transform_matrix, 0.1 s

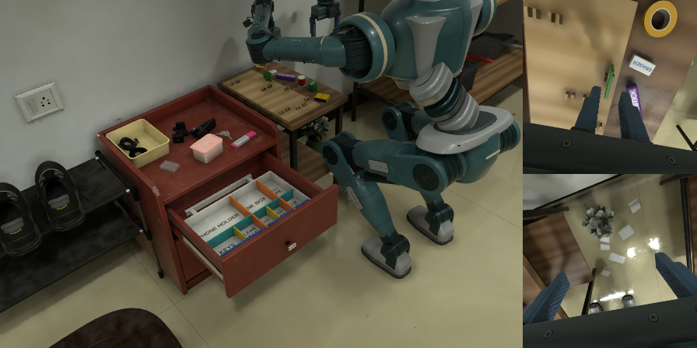R 604 -130 598, -1 0 -100, -1 -100 0, 110. L 576 178 586, 0 1 -100, 9 -100 0, 24. Base. Camera -805 1071 1386, 66 -40 -64, -56 -83 -7
right matrix: 1.000 -0.005 -0.006 0.604 -0.005 -1.000 -0.004 -0.130 -0.006 0.004 -1.000 0.598; gripper: 0.110
left matrix: 0.996 0.085 0.005 0.576 0.085 -0.996 0.005 0.178 0.005 -0.005 -1.000 0.586; gripper: 0.024
base: 0.000 0.000 0.000

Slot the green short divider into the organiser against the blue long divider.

left matrix: 0.996 0.090 0.005 0.576 0.090 -0.996 0.005 0.179 0.005 -0.005 -1.000 0.576
